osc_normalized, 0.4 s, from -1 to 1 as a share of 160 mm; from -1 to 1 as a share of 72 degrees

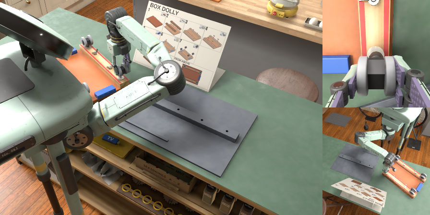R 577 220 986, 0 -2 -100, 100 -9 1, 42. Base. Camera -90 -764 1894, 49 53 -69, 75 -66 2

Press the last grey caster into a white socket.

[0.000, 0.000, -0.028, 0.000, 0.000, 0.000, 0.55, 0.000, 0.000, 0.000]
